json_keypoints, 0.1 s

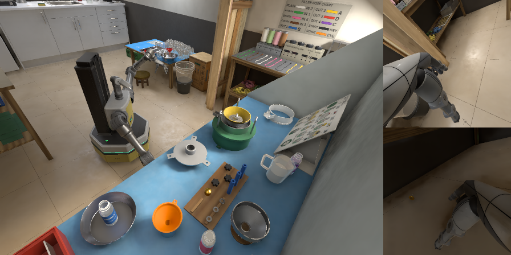R 662 -780 48, 74 -27 -62, -34 -94 0, 72, tips 9 -10 133, 16 110 135, 7 47 80, -11 44 71. L 385 554 597, 0 0 -100, -100 0 0, 104, tips 9 10 133, 25 -112 135, 7 -113 135, -11 -113 131. Base. Camera 522 -1417 1464, 10 76 -65, 99 -8 7
{"right": {"points": [573.7, -747.2, 122.1, 678.3, -736.6, 48.2, 646.6, -823.2, 48.4], "thumb": [8.8, -9.8, 133.1], "index": [16.0, 110.2, 134.9], "middle": [7.1, 46.9, 80.5], "ring": [-10.6, 43.9, 71.1]}, "left": {"points": [385.1, 554.7, 716.5, 323.0, 554.4, 596.6, 446.7, 554.4, 596.4], "thumb": [8.8, 9.9, 133.1], "index": [24.9, -112.4, 134.9], "middle": [6.5, -112.6, 135.3], "ring": [-11.3, -113.3, 131.3]}, "base": [0.0, 0.0, 0.000]}

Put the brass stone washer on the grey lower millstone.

{"right": {"points": [573.7, -747.2, 121.9, 678.3, -736.5, 47.9, 646.6, -823.2, 48.1], "thumb": [8.3, -9.8, 133.2], "index": [15.9, 112.3, 134.6], "middle": [7.1, 46.9, 80.6], "ring": [-10.6, 43.9, 71.2]}, "left": {"points": [385.0, 554.6, 716.7, 322.9, 554.2, 596.9, 446.6, 554.2, 596.6]}, "base": [18.5, -55.0, 0.019]}
